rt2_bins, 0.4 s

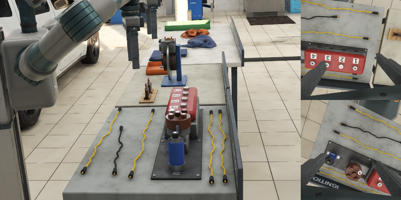R 438 -286 403, 0 0 -100, 0 100 0, 128. L 578 172 421, 0 0 -100, 0 100 0, 128. Base. Camera 274 -1910 766, 13 95 -30, 99 -15 -6

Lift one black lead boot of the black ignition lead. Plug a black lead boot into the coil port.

0 129 127 127 128 128 128 0 129 127 128 128 128 128 0 121 134 122
